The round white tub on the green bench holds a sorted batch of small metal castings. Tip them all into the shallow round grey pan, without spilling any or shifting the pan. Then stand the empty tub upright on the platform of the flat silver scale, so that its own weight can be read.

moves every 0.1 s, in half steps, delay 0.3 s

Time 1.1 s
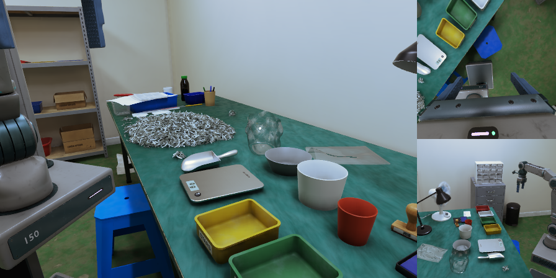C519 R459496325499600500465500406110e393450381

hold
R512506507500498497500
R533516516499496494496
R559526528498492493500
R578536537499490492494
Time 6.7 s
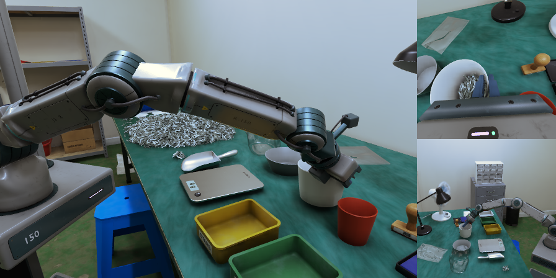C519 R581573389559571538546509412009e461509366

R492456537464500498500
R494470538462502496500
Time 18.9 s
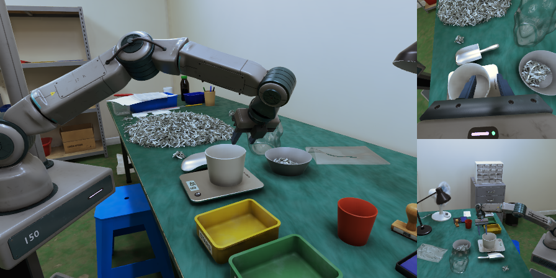C519 R524558427474575560596511527075e457498418

R502470494500500500500
R501490498
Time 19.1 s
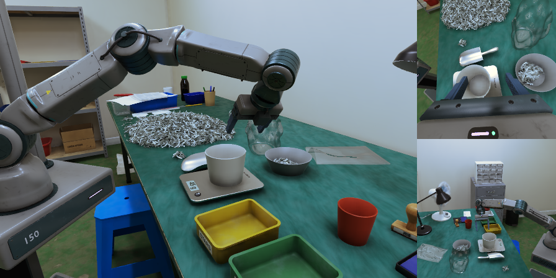C519 R525549425474575561596511527110e456494413

hold
hold
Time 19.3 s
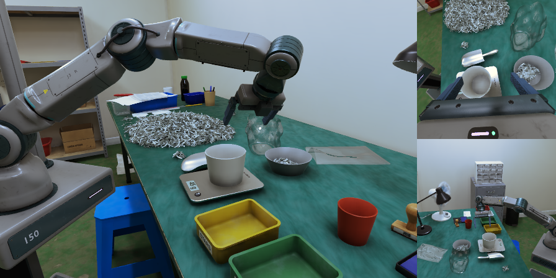C519 R525546424474575561596511527109e456493411

hold
hold
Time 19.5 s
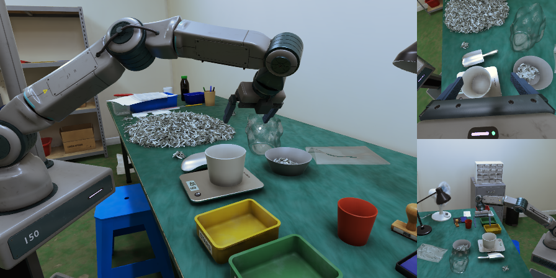C519 R525546424474575561596511527109e456493411

hold
hold
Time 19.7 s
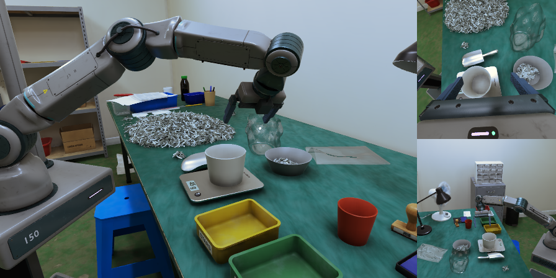C519 R525546424474575561596511527109e456493411

hold
hold
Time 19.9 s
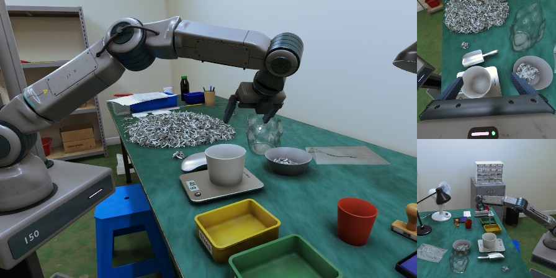C519 R525546424474575561596511527109e456493411

hold
hold
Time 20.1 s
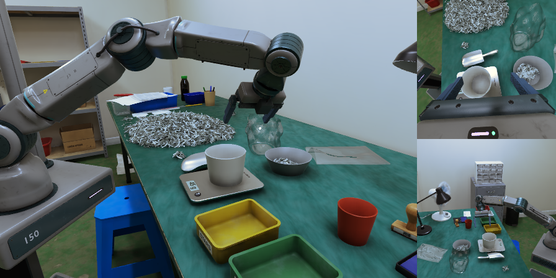C519 R525546424474575561596511527109e456493411

done
